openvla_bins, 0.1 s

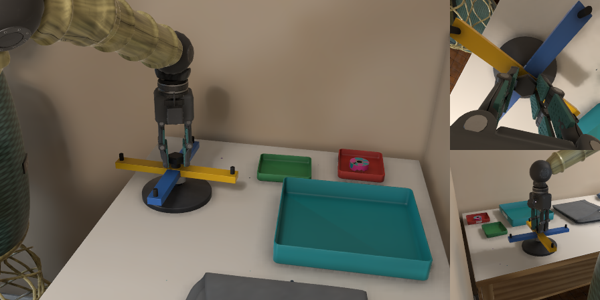R -109 10 1138, -1 90 45, 99 -6 13, 32. Base. Camera 614, 1 -90 -44

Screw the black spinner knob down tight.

128 128 128 129 128 128 50 128 128 128
